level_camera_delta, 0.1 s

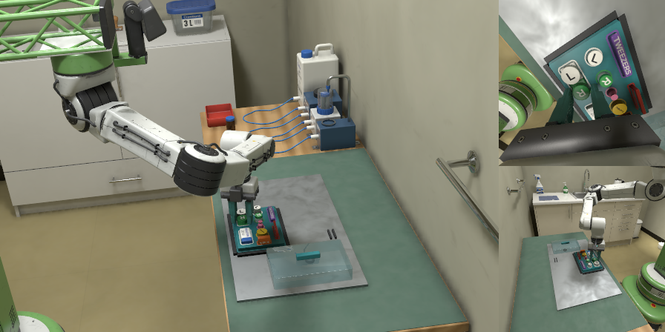R -87 1015 1583, 0 100 0, 97 0 -22, 34. Base. Camera 1861, -3 47 88, 100 7 0

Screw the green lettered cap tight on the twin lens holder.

R501500499500452500500 B500500500
